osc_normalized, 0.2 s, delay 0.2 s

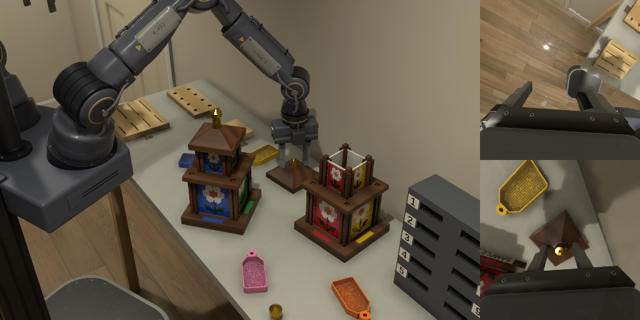R 436 -503 52, 0 0 -100, 70 -72 0, 50. L 401 382 334, 0 0 -100, 0 -100 0, 110. Base. Camera -635 -1119 885, 67 49 -56, 57 -82 -4

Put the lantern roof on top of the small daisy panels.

[0.000, 0.000, 0.000, 0.000, 0.000, 0.000, 0.82, 0.000, 0.000, 0.000, 0.000, 0.000, 0.000, -1.00, 0.000, 0.000, 0.000]
